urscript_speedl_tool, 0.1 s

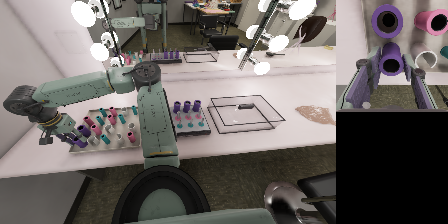R -418 475 246, 0 100 0, 99 0 10, 36. Base. Head -6 49. Camera 534, 0 75 66, 100 0 0

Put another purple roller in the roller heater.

speedl(in_tool([0.000, 0.000, -0.060, 0.00, 0.00, 0.00]), a=5)
rq_move(187)
set_base([0.000, 0.000, 0.00])
set_head([0.00, 0.00])
